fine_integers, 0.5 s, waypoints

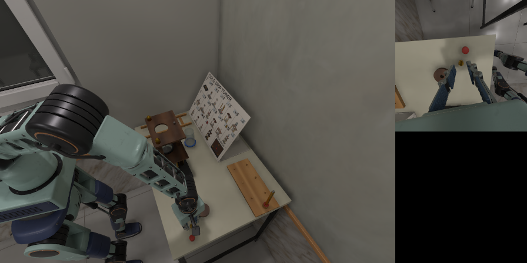R 472 -173 61, 0 0 -100, -93 -36 0, 34. Base. Camera 472 -429 874, 12 66 -74, 97 -23 -4
47241,-17343,6120,25861,-17792,-49,3379,0,0,0

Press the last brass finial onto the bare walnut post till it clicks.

47268,-17335,5395,25728,-17990,-6,3378,4,-1,0
